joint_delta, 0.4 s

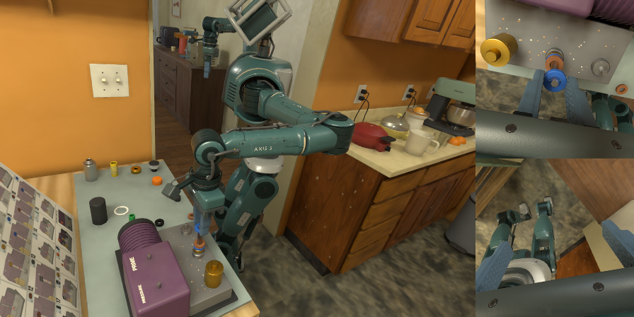R joints 0 123 35 136 -44 86 -125, 252 -244 346, 0 0 -100, 0 -100 0, 110. L joints 86 124 -91 109 91 -85 15, 180 591 157, 0 0 -100, 50 -87 0, 26. Torso joints 464. Base. Camera 157 1067 604, -8 -88 -47, -99 1 13

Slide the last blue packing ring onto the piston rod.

R499499498502497498501500 L517491416491469563502496 T502
